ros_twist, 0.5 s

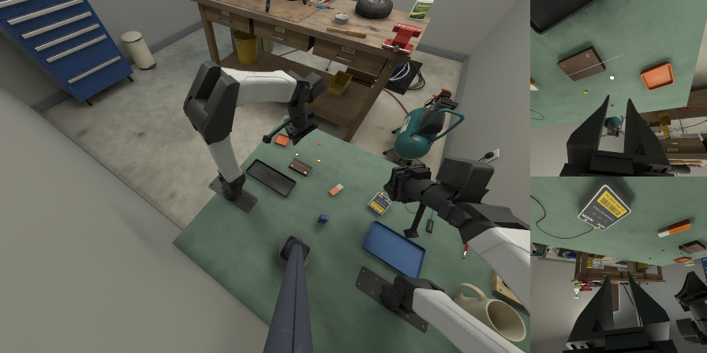R 323 -157 122, 63 43 -65, -65 75 -14, 29. L 346 209 91, 29 -18 -94, 55 83 2, 30. Camera -105 37 628, 41 28 -87, 56 -83 0

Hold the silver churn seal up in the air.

right_twist: {linear: {x: -0.119, y: 0.149, z: 0.009}, angular: {x: -0.47, y: 0.31, z: 1.02}}
right_gripper: {position: 0.024}
left_twist: {linear: {x: 0.038, y: -0.053, z: -0.090}, angular: {x: -0.02, y: -0.03, z: -0.08}}
left_gripper: {position: 0.030}
